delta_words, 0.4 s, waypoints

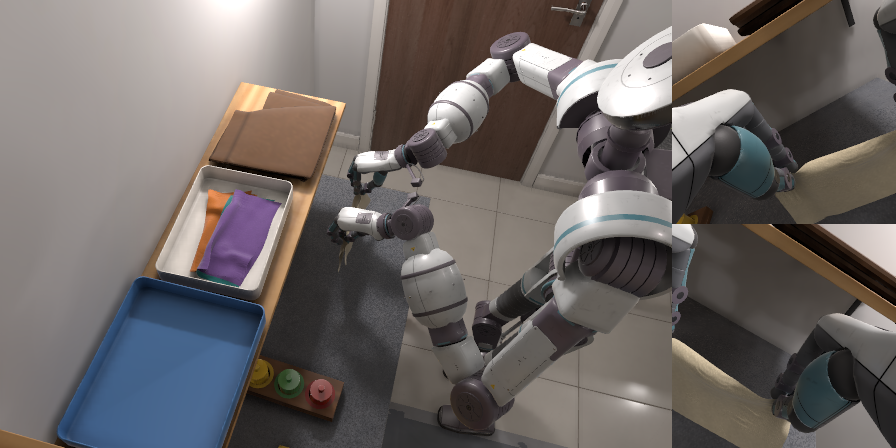R 117 1332 1071, -27 96 -1, -94 -26 23, 0, tips 21 44 153, 30 59 154, 8 58 153. L 73 1329 899, -24 96 13, 94 27 -23, 0, tips 19 -47 154, 30 -62 155, 6 -64 154. Base. Camera 1522, 3 82 58, 100 -4 0

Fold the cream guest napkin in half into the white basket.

R left 4 up 1 near 18 open 1t504529488i499482491m500493496 L left 3 up 2 near 17 tipaway 0t506465485i498522490m501509495 B500500500
